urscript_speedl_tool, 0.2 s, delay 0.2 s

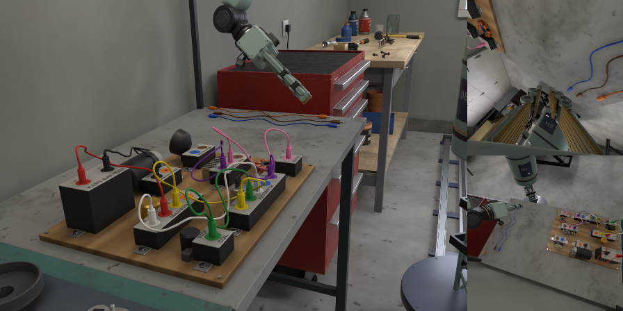R 189 280 1267, 60 62 -51, 28 43 86, 22. Base. Camera 397, -2 34 94, 100 5 0

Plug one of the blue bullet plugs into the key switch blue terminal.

speedl(in_tool([0.016, 0.130, 0.065, -0.32, -0.24, 0.70]), a=5)
rq_move(223)
set_base([0.000, 0.000, 0.00])
